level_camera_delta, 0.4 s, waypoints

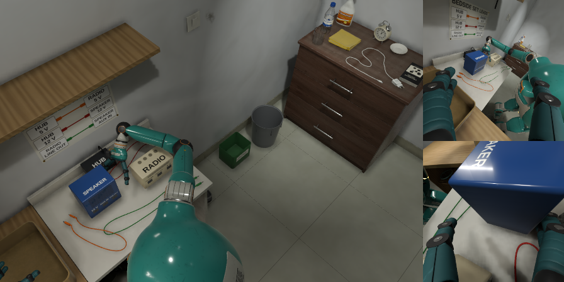R -460 1460 894, -20 62 -76, -89 20 40, 126, tips 0 -75 146, 12 83 143, -12 81 144. L -607 1143 360, 35 30 89, 91 -33 -24, 126, tips 0 75 145, 12 -74 147, -12 -74 147. Base. Camera 1553, 0 80 61, 100 0 0

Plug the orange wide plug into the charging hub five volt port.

R520500484499499500499i500484507m500488505 L501500499 B500500500
